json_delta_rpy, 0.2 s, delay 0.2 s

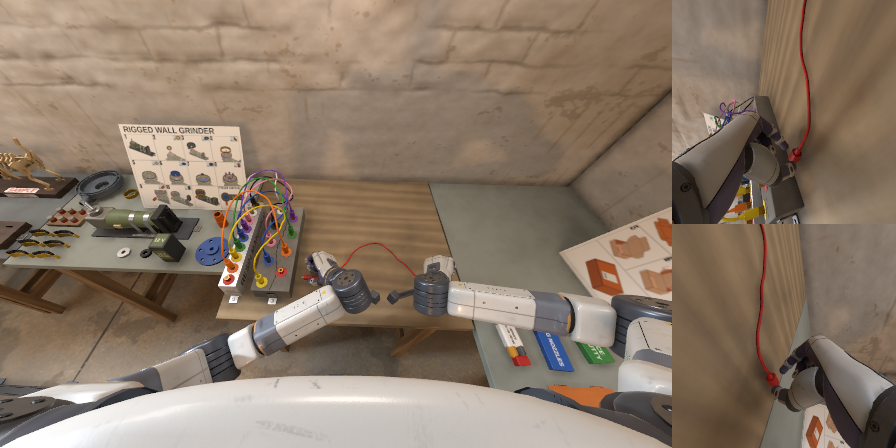R 411 -321 28, 0 -64 -76, 100 -4 3, 10, tips 15 29 124, 15 65 125, 7 43 74, -10 40 66, -22 39 59. L 426 73 28, 5 64 -76, -100 5 -2, 10, tips 15 -29 124, 15 -65 125, 7 -44 74, -10 -40 66, -21 -39 59. Base. Head 0 52. Camera 125 0 655, 62 0 -78, 0 -100 0

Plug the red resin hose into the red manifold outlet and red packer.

{"right": {"position": {"x": 0.6, "y": -0.2, "z": -3.9}, "grip": 0.11}, "left": {"position": {"x": -0.1, "y": 0.2, "z": -3.8}}}
